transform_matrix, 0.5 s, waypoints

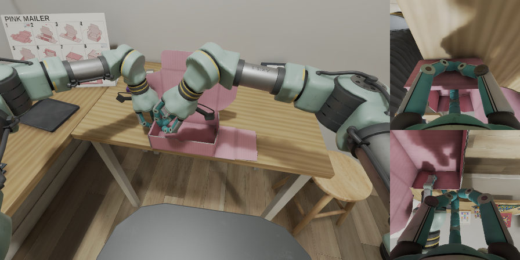R 485 159 921, 4 52 -86, -86 46 23, 4, tips 0 -4 147, 13 8 147, -10 6 147. L 557 219 836, -1 -18 -98, 90 43 -8, 3, tips 0 5 144, 5 -3 142, -14 -10 143. Base. Head 8 48. Camera 101 12 1339, 66 9 -75, 14 -99 0
right matrix: -0.511 -0.858 0.040 0.485 -0.725 0.456 0.516 0.159 -0.461 0.235 -0.856 0.921; gripper: 0.004; thumb: 0.000 -0.004 0.147; index: 0.013 0.008 0.147; middle: -0.010 0.006 0.147
left matrix: -0.434 0.901 -0.006 0.557 0.887 0.426 -0.176 0.219 -0.156 -0.081 -0.984 0.836; gripper: 0.003; thumb: 0.000 0.005 0.144; index: 0.005 -0.003 0.142; middle: -0.014 -0.010 0.143
base: 0.000 0.000 0.000
head: 0.140 0.839

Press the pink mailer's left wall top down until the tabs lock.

right matrix: -0.512 -0.858 0.041 0.490 -0.725 0.457 0.516 0.208 -0.462 0.234 -0.856 0.900; gripper: 0.001; thumb: 0.000 -0.004 0.146; index: 0.003 0.002 0.146; middle: -0.004 0.003 0.146
left matrix: -0.430 0.903 -0.014 0.555 0.891 0.422 -0.169 0.218 -0.146 -0.085 -0.986 0.824; gripper: 0.017; thumb: 0.000 -0.017 0.129; index: -0.018 0.011 0.122; middle: 0.010 0.005 0.126
head: 0.154 0.836
